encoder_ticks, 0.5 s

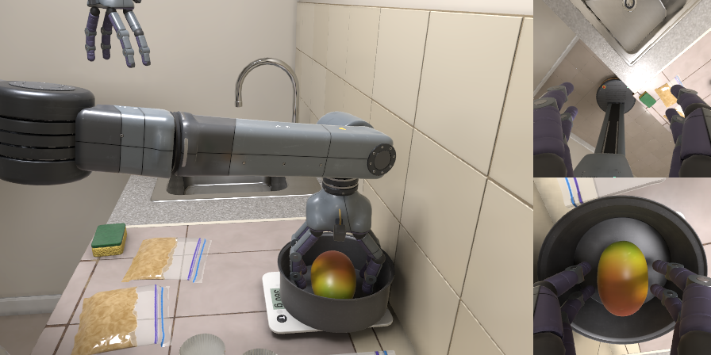R joints 46 88 -56 60 -86 80 29, 496 -752 63, 0 -1 -100, -55 84 -1, 98, tips 22 -58 176, 22 58 176, -22 58 176, -22 -58 176. L joints 121 17 -97 79 -61 98 -28, 529 -78 398, 0 0 -100, 0 -100 0, 151, tips 22 88 176, 22 -88 176, -22 -88 176, -22 88 176. Torso joints 715. Camera -82 -1066 536, 71 58 -39, 63 -77 0
2566,3049,1408,2736,1068,2953,2374,98,22,-58,176,22,58,176,-22,58,176,-22,-58,176,3425,2247,944,2951,1349,3163,1730,151,22,88,176,22,-88,176,-22,-88,176,-22,88,176,715

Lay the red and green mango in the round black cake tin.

2615,3100,1471,2796,1042,3066,2398,119,22,-69,176,22,70,176,-22,69,176,-22,-69,176,3425,2248,944,2952,1349,3163,1730,151,22,88,176,22,-88,176,-22,-88,176,-22,88,176,715
